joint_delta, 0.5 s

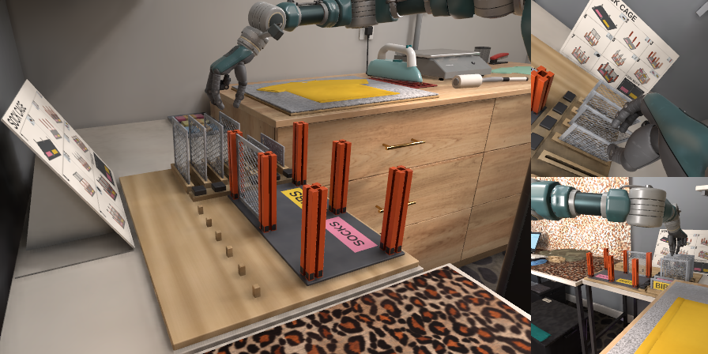R joints 64 76 -67 83 72 -49 20, 586 -489 198, 4 0 -100, 99 -17 4, 24, tips 15 27 124, 24 66 126, 6 66 125, -10 40 66, -22 39 59. Torso joints 668. Base. Camera 1011 380 401, -48 -79 -39, -85 52 -1

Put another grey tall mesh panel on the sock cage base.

R485498496491501519494499t500500500i500500500m499500500r500500500l500500500 B500500500
